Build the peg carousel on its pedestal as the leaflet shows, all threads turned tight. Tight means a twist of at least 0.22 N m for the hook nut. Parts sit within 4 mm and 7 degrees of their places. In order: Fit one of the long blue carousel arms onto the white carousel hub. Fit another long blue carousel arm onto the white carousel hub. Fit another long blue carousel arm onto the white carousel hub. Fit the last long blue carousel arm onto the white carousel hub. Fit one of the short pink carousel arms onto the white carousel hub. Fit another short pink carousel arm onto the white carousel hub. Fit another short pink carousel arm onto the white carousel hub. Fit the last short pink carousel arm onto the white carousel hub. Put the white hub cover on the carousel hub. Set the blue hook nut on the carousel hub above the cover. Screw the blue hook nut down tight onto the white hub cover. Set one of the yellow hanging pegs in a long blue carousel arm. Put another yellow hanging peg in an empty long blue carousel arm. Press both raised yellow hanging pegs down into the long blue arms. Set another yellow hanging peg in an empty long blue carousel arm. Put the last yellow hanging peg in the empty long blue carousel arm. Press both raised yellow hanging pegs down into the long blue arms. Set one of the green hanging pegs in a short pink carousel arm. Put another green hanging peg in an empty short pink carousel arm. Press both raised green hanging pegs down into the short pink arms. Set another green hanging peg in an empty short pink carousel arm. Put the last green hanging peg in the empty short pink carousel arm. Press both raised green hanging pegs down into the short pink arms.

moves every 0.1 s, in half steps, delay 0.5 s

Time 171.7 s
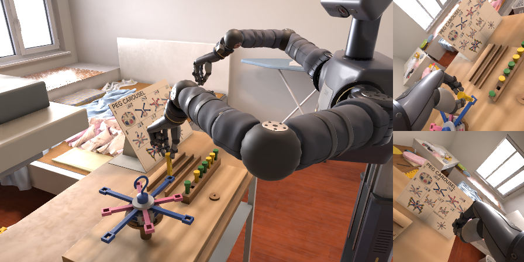C524 R507584563487599504407486535000t514539623i522548625m504550625r488551622l472553609e602547599 L482606449501600494566495425014t515469625i524439626m507439626r489457556l478458551e532558360

L501506494506500501500
hold
Ri500502500
Lt501489496i499505498m499506497
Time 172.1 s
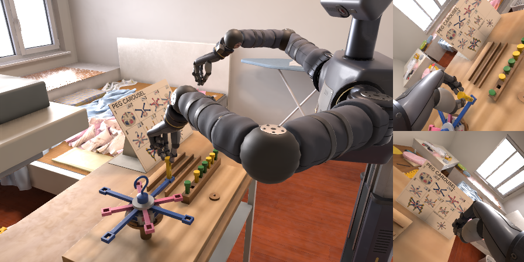C524 R507584563487599504407486535000t514539623i522548625m504550625r488551622l472553609e602546599 L482609448499600497566498425014t515469625i524439626m507439626r489457556l478458551e533559359

Lt501488496i499506498
Lt501490497i499504499m500505498
Lt500497500i500501500m501501500
Lt500501500i500499500m501499500
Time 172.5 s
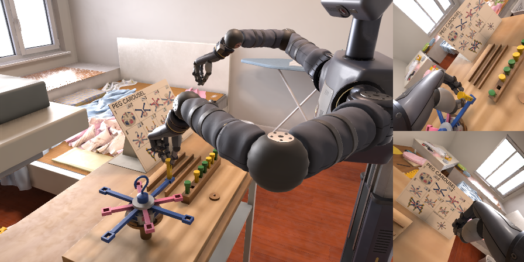C524 R507584563487599504407486535000t514539623i522548625m504550625r488551622l472553609e602546599 L482610448498600500566501425014t515469625i524439626m507439626r489457556l478458551e534560357

Lt500502500i500498500m500498500
Lt500503500i500496500m500497500
Lt500504500i500496500m500495500
Lt500507500i500493500m500492500r500500503l501502503
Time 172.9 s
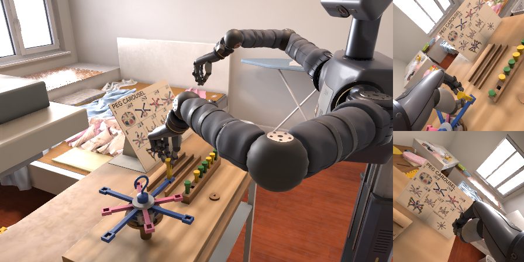C524 R507584563487599504407486535000t514539623i522548625m504550625r488551622l472553609e602547599 L482610448498600500566501425015t515469625i524439626m507439626r489457556l478458551e534560357

Lt500505500m500494500r500501504l500501503
Lr501502507l500501504
Lr500501504
L500498500r500499503l501502504
L500484500r500500502
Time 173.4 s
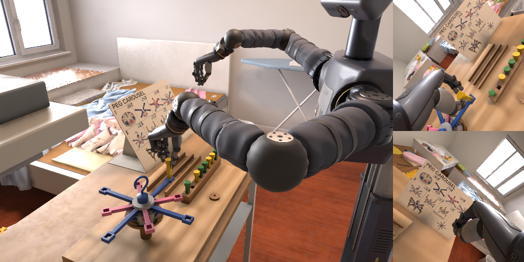C524 R507584563487599504407486535000t514539623i522548625m504550625r488551622l472553609e602547599 L482610448498600499566501425024t515473625i524435626m507434625r489457556l478458551e534560357

L502472502500498500500r500500502l501501503
L514482516500486500500
L528500533500470500500r500501501
L538514548500456500500r500501501l500500501
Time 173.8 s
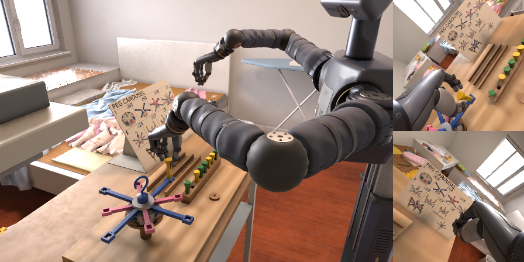C524 R507584563487599504407486535000t514539623i522548625m504550625r488551622l472553609e602546599 L482610448498600499566501425032t515477624i524430626m507429626r490459563l478460556e534560357

L543520557502448500500
L546526561502446500500r500500501e457500574
L548534559500444498500e454502586
L548544559500444498500e456512600
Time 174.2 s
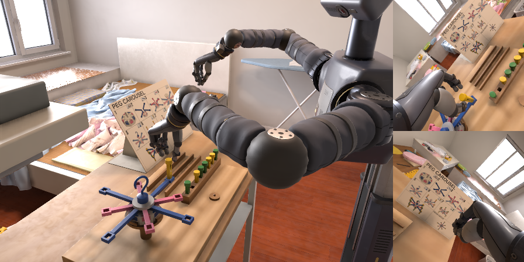C524 R507584563487599504407486535000t514539623i522548625m504550625r488551622l472553609e602546599 L484607450499600499571501430033t515477624i524430626m507429626r490459565l479461559e532559360

Re500500500 L545552557502448500500
L534554542500460500500
L521550526500474500500
L511542511
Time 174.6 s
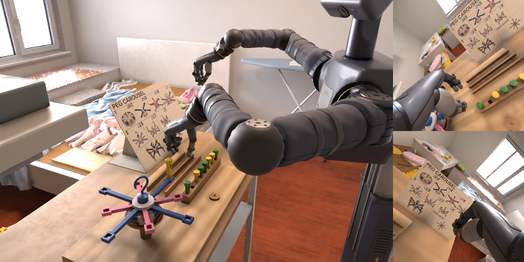C524 R507584563487599504407486535000t514539623i522548625m504550625r488551622l472553609e602547599 L493611462499600500593501462033t515477624i524430626m507429626r490460566l478461560e523559375

L502526502500496500500
L500512498
hold
hold
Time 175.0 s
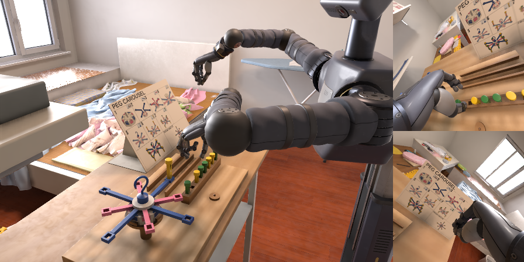C524 R507584563487599504407486535000t514539623i522548625m504550625r488551622l472553609e602547599 L502623473499600499600501496033t515477624i524430626m507429626r490460566l478461560e517565393

hold
Ri500503500
hold
hold
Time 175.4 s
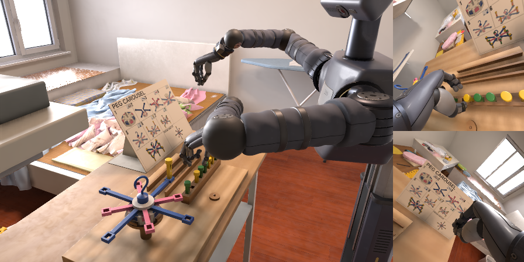C524 R507584563487599504407486535000t514539623i522548625m504550625r488551622l472553609e602547599 L503628474499600499600501499033t515477624i524430626m507429626r490460566l478461560e517567395

L500516500
L500530500
L502536500
L502532500
L500524500502500500500
L500514500
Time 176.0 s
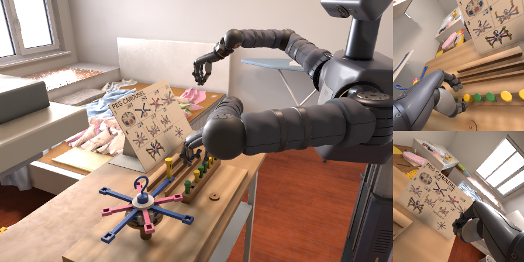C524 R507584563487599504407486535000t514539623i521548625m504550625r488551622l472553609e602547599 L502628474499600499600501499033t515477624i524430626m507429626r490460566l478461560e517568394

L500504498500500500500
L500500500
hold
hold
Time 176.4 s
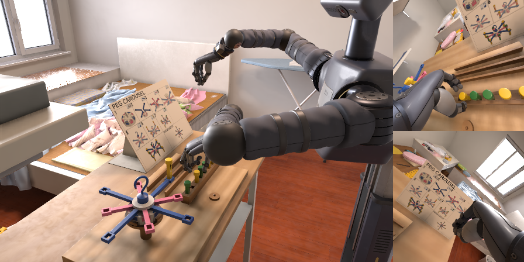C524 R507584563487599504407486535000t514539623i521548625m504550625r488551622l472553609e602547599 L503635474500600499600500499033t515477624i524430626m507429626r490460566l478461560e517572395

Lt500495500i500505500m500505500
Li500506500
Lt500495500i500506500m500506500
Lt500495500i500506500m500506500
Lt500495500i500506500m500506500
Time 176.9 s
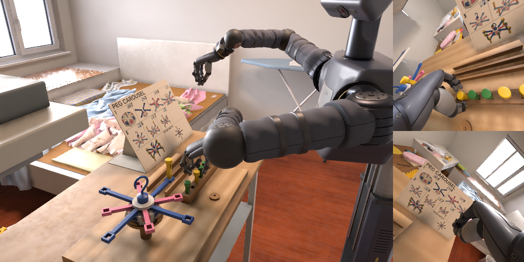C524 R507584563487599504407486535000t514539623i521548625m504550625r488551622l472553609e602547599 L503636474500600500600500499032t515477624i524430626m507429626r490460566l478461560e517572395

Lt500496500i500506500m500506500
Lt500501500i500506500m500501500
Lt500494498i499502499m499503498
Lt501488496i499503498m499504497r500500497l501499498
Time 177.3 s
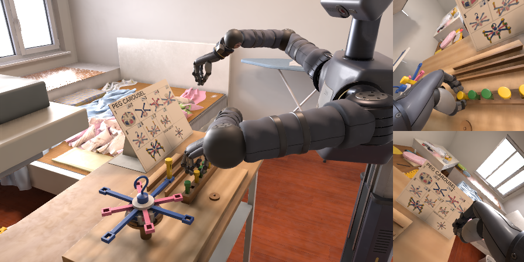C524 R507584563487599504407486535000t514539623i521548625m504550625r488551622l472553609e602547599 L503636474500600500600500499020t515471625i524437626m507436626r490460566l478461560e517572395

Lt501485496i499503498m500505498
Lt501490497m500504498r500500497l501500497
L500490500r500500497l500500497
L500478500i499505498m500505498r500500497
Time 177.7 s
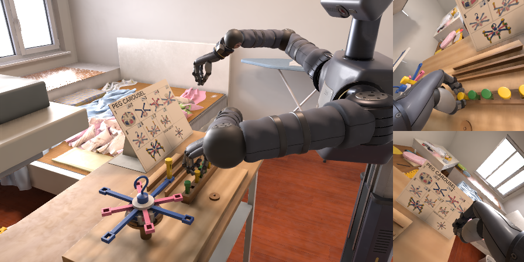C524 R507584563487599504407486535000t514539623i521548625m504550625r488551622l472553609e602547599 L503636474500600500600500499016t515471625i524442626m506439626r490460566l478461560e517572395

L500462498r500500497l500500498
R500498498 L500448498r500500497l501499498
R498490484500498502500 L498430496e499458490
R494482468500494502500 L495412491r500499497l500499498
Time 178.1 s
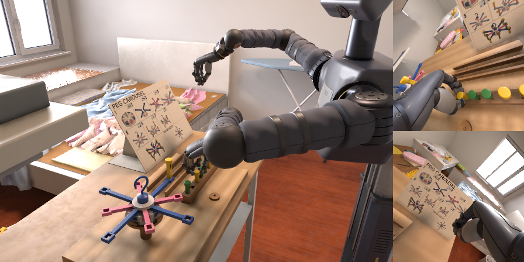C524 R507584563487599504407486535000t514539623i521548625m504550625r488551622l472553609e602547599 L503636474500600500600500499014t515469624i524440626m506439625r490460562l479461556e517572395

R489482443499488504500 L487400479
R482486420497482506500 L480396466
R477494396497478506500e449480480 L470398451t500490498r500499499l500499498e518444447
R473500380497476508500e438474472 L460408439498502498500
